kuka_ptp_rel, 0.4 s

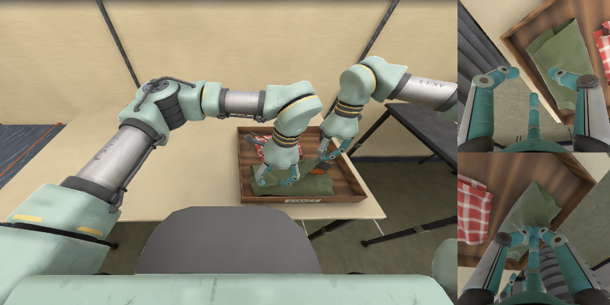R joints 106 57 -105 106 -112 115 9, 422 -324 132, -21 0 -98, -98 0 21, 0, tips 0 -9 148, 5 3 149, -8 5 148. L joints 92 -7 -86 97 -120 113 67, 346 -136 122, -9 0 -100, 100 0 -9, 56, tips 0 36 146, 31 -18 147, -31 -18 147. Torso joints 282. Base. Head 0 50. Camera 103 -3 532, 64 0 -77, 0 -100 0

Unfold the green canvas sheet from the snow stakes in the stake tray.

R: GRIP(6.7)
L: PTP_REL {A1 -1.16, A2 0.55, A3 -2.63, A4 2.86, A5 -4.24, A6 -2.01, A7 3.00}
L: GRIP(56.1)
